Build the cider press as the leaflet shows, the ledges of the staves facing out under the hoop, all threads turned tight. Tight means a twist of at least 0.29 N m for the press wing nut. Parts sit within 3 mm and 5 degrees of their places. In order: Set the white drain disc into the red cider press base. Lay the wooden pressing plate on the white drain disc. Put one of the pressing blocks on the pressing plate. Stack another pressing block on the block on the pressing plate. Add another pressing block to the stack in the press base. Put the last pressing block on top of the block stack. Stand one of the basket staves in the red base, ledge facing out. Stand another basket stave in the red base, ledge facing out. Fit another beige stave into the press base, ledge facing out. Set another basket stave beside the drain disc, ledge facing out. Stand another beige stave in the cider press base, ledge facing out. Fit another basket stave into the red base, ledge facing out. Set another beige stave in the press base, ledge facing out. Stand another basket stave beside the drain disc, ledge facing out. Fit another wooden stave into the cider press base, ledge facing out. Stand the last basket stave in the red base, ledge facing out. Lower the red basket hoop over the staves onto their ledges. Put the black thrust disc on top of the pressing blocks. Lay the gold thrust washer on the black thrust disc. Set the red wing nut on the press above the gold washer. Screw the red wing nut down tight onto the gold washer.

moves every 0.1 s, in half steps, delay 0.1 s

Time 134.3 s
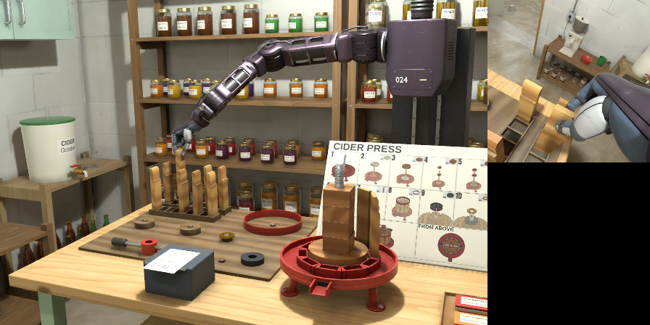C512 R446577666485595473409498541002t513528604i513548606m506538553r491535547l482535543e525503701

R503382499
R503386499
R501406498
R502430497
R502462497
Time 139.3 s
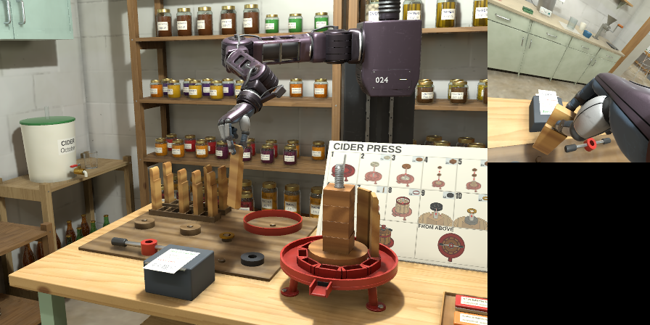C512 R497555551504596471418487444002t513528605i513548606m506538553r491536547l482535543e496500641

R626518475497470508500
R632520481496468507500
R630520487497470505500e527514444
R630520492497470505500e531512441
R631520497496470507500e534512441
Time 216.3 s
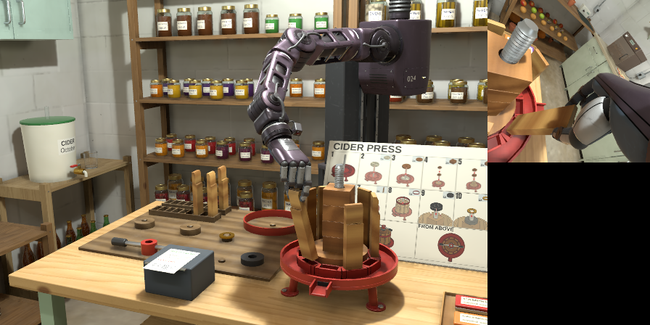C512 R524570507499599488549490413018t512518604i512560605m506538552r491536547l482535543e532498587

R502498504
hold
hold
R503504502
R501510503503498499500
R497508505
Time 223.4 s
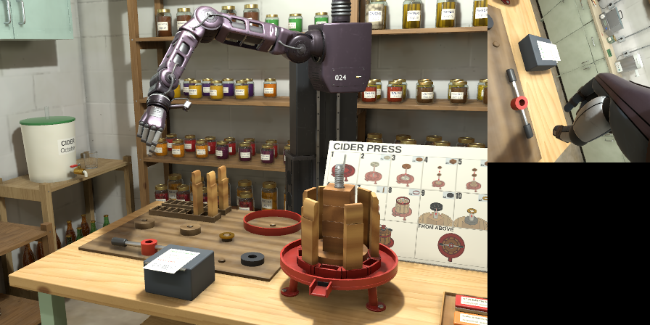C512 R437562592471596497510500401013t513521605i513557605m505536562r492534555l482533550e472479662

R517506521502486497500
R536514543504472493500
R557522566506456487500
R567528580505444484500e485514559
R576532585506438483500e488514547
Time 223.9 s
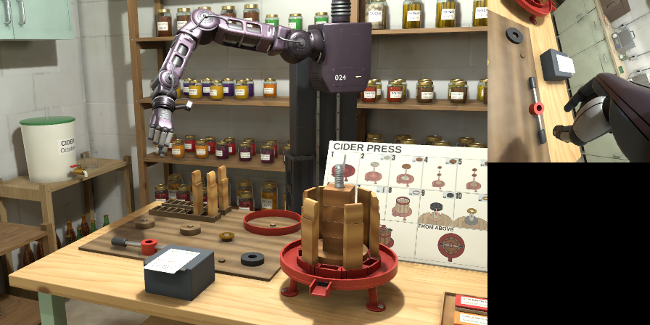C512 R443565599475597495527502404013t513521605i513557605m505536562r492534555l482533550e469480670

R576532585509436482500e493510536
R576532585509436482500
R575532587509436482500
R573532586513438484500
R571534582513442487500
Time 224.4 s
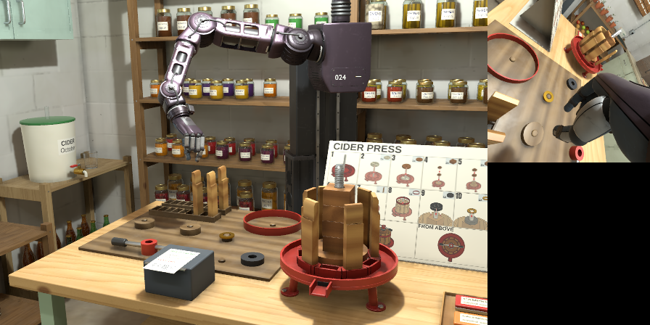C512 R463574622495600493576499435013t513521605i513557605m505536562r492534555l482533550e467482679

R556542560511456490500
R535542537509472494500
R517530518
R506512506503496499500
hold
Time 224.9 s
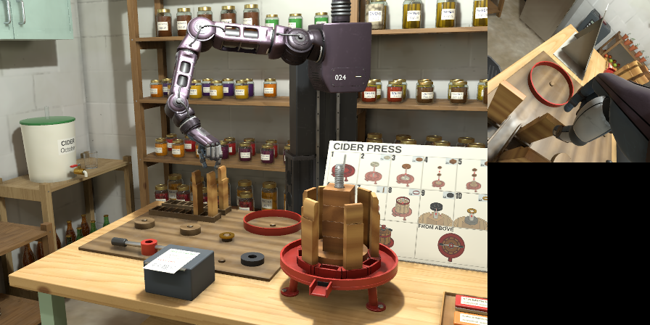C512 R473582633502600499591498459013t513521605i513557605m505536562r492534555l482533550e467486677

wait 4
R501500498
hold
hold
hold
R502516501
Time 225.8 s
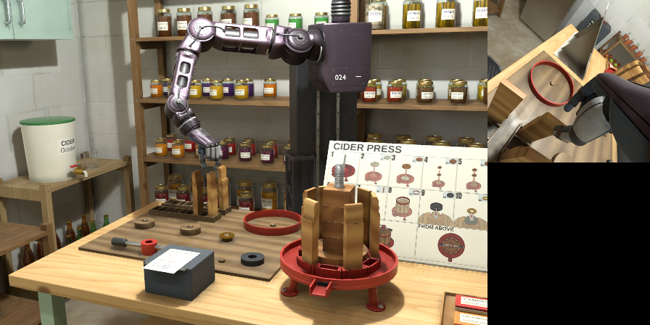C512 R473582633502600499591498459013t513521605i513557605m505536562r492534555l482533550e467486677

R502530501
R503538499
R503534499
R503522499
hold
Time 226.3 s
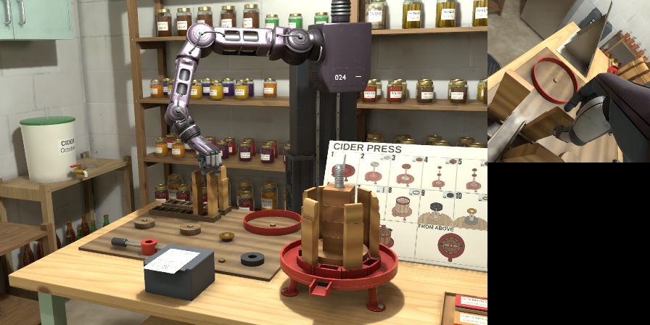C512 R473589633502600499591498459013t513521605i513557605m505536562r492534555l482533550e467491674

R503500499
Rt500506500i500496500
hold
Rt500506500i500496500
Rt500505500i500495500
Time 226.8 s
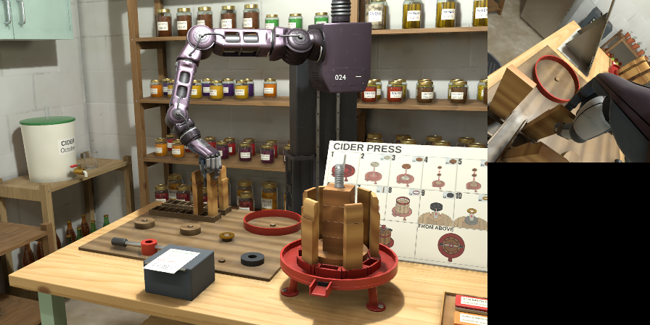C512 R473590633502600499591498458007t513526605i513554605m505536562r492534555l482533550e467492674

Rt500505500i500495500
Rt500505500i501495500
Rt500502499i500498499
Rt501506498i501494498m500500499r500500499l501500499
Rt501511496i502489496m500500497r500500497l501500498
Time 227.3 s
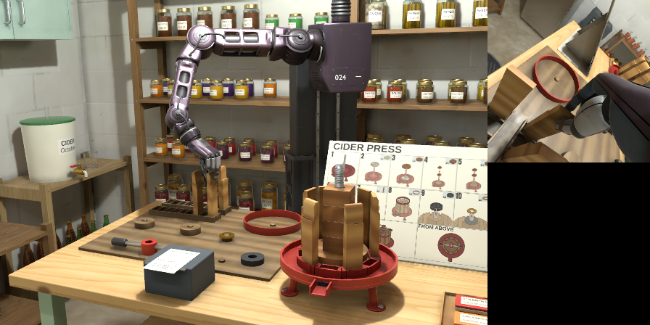C512 R473590633502600499591498459002t513529605i513551606m505536562r492534555l482533550e467492674

Rt501513495i502488496
Rm500500497l501500498
Rt501512496m500500497r500500498l501500498
R503496499r500500498
R503482499m500500497r500500498l500500498
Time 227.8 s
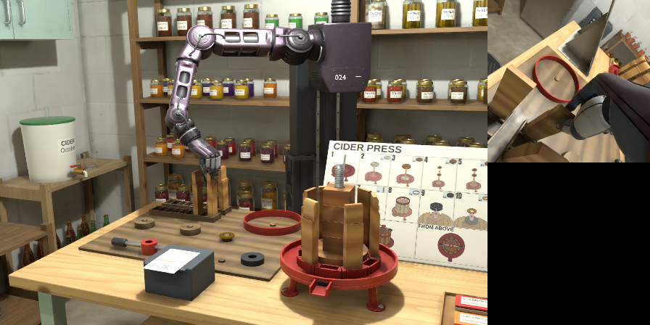C512 R473590633502600499591498459000t513531604i513550605m505537558r492534552l483533547e467492674

R502468501
R502462501m500500497r500500498l500500498
R503464499
R503478499
Rm500501498r500501498l500501499
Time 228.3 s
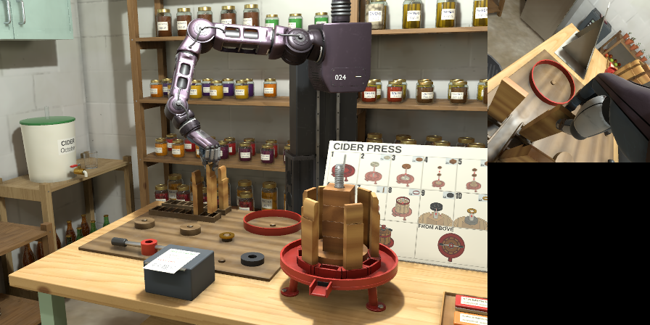C512 R473583633502600499591498459000t513531604i513550605m505537554r492534549l482533545e467487676

hold
hold
R503476499
R503452499
R502430501
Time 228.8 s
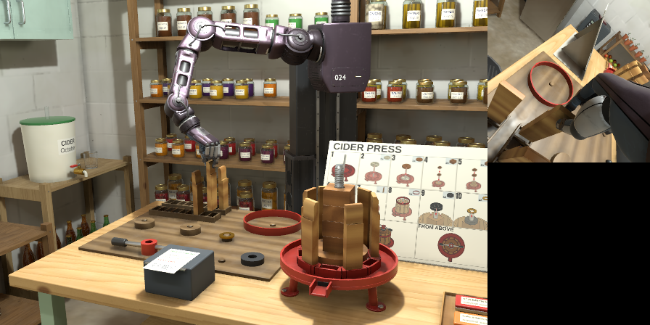C512 R473580633502600499591498458001t513531604i513550605m505538553r492535548l482534544e467486677

R503420502e508454532
R503428499
R503448499
R503472499
hold
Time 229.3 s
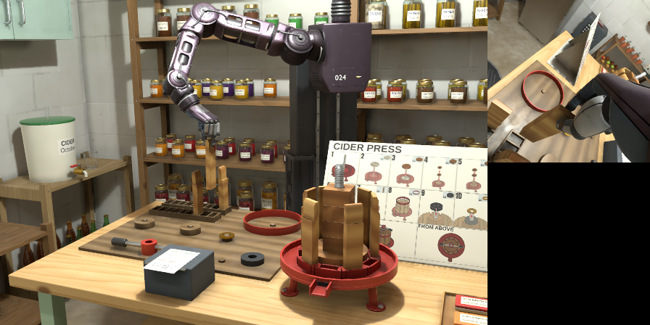C512 R473564634501600499591498458001t513531604i513550605m505538553r492535548l482534544e469475683

hold
hold
B502501504
B508504516
B517508532
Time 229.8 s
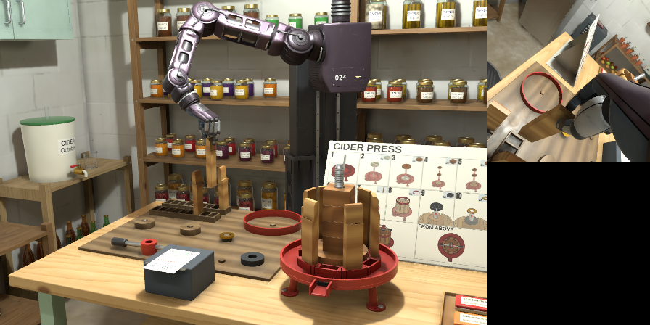C512 R474564633502600499591498459001t513531604i513550605m505538553r492535548l482534544e469474683

B525513548
B531516560
B535518567
B536519569
B534519567
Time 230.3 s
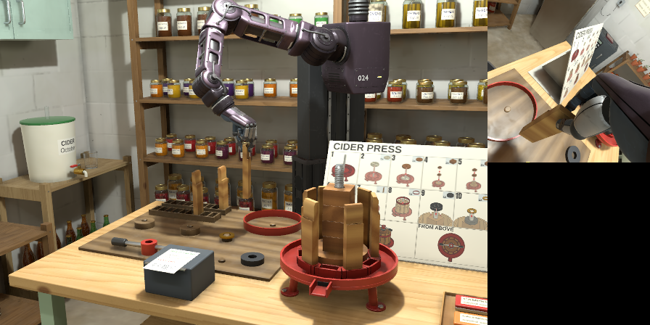C512 R503564600502600500598498478001t513531604i513550605m505538553r492535548l482534544e486474653

R501498503 B530517560
B525513549
B518509534
B509504516
B506501510
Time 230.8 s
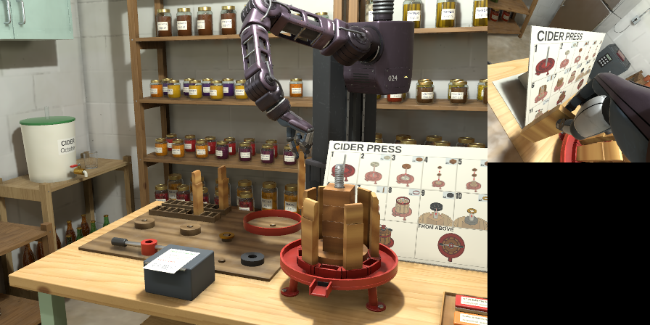C512 R535564577501600500600499496001t513531604i513550605m505538553r492535548l482534544e511474624

B511500520
B521501537
B531503552
B538504563
B541505570
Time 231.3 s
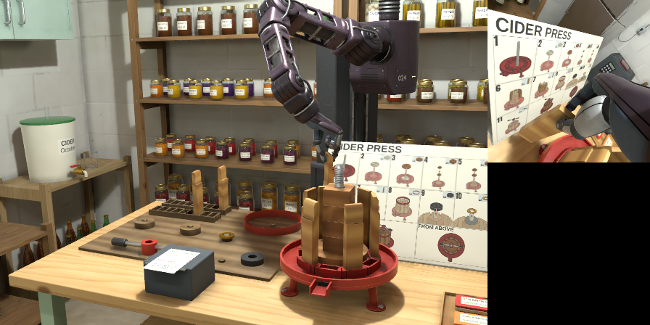C512 R555564563502600500600498508001t513531604i513550605m505538553r492535548l482534544e524474608

B540504569
B538504565
B532503555
B525503542
B516502527
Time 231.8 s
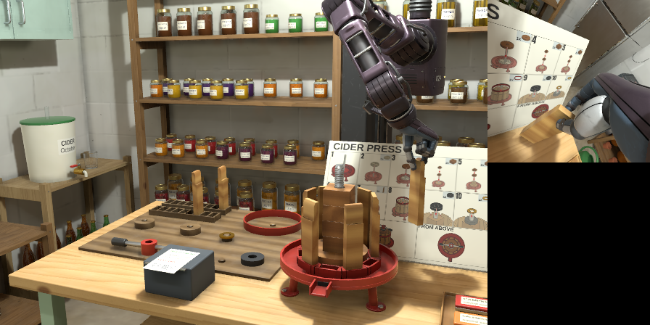C512 R600564541501600501595498531001t513531604i513550605m505538553r492535548l482534544e560474578

hold
Rt502511496i502488496r500501499l500501499
hold
hold
hold
